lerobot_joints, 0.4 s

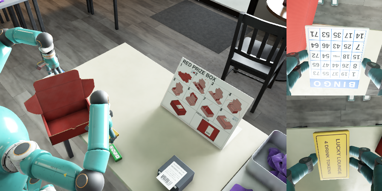R joints 122 104 -60 119 116 -106 -41, 404 -335 962, 2 -1 -100, 0 100 -1, 52, tips 0 -37 145, 12 32 146, -12 32 146. L joints 139 66 -69 109 118 -104 -10, 437 120 987, 0 1 -100, -3 100 1, 94, tips 0 58 146, 12 -53 147, -12 -52 147. Torso joints 307. Base. Camera 37 -922 1913, 50 49 -72, 71 -70 2
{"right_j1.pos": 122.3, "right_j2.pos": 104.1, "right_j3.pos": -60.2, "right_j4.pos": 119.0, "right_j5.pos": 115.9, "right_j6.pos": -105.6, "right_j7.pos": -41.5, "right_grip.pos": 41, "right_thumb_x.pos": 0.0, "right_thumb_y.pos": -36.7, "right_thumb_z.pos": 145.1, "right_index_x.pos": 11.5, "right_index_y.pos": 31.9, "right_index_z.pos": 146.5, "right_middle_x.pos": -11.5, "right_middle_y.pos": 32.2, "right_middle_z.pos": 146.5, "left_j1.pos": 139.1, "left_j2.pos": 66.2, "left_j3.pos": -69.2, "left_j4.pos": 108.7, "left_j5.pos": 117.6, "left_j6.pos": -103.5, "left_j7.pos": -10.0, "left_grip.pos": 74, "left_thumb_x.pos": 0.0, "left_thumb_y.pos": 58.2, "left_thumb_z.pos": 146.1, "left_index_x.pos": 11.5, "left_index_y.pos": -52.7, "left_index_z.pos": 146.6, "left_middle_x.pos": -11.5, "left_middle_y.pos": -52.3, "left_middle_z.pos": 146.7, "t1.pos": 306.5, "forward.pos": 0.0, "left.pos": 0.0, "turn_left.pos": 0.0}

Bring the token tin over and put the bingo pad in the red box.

{"right_j1.pos": 119.9, "right_j2.pos": 95.8, "right_j3.pos": -61.4, "right_j4.pos": 114.3, "right_j5.pos": 110.8, "right_j6.pos": -103.4, "right_j7.pos": -39.7, "right_grip.pos": 29, "right_thumb_x.pos": 0.0, "right_thumb_y.pos": -7.2, "right_thumb_z.pos": 136.3, "right_index_x.pos": 11.5, "right_index_y.pos": 8.0, "right_index_z.pos": 139.5, "right_middle_x.pos": -11.5, "right_middle_y.pos": 8.4, "right_middle_z.pos": 139.6, "left_j1.pos": 136.9, "left_j2.pos": 72.7, "left_j3.pos": -67.7, "left_j4.pos": 111.6, "left_j5.pos": 117.7, "left_j6.pos": -104.6, "left_j7.pos": -13.7, "left_grip.pos": 62, "left_thumb_x.pos": 0.0, "left_thumb_y.pos": 25.7, "left_thumb_z.pos": 144.3, "left_index_x.pos": 11.5, "left_index_y.pos": -27.0, "left_index_z.pos": 145.5, "left_middle_x.pos": -11.5, "left_middle_y.pos": -25.5, "left_middle_z.pos": 144.7, "t1.pos": 306.5, "forward.pos": 0.0, "left.pos": 0.0, "turn_left.pos": 0.0}
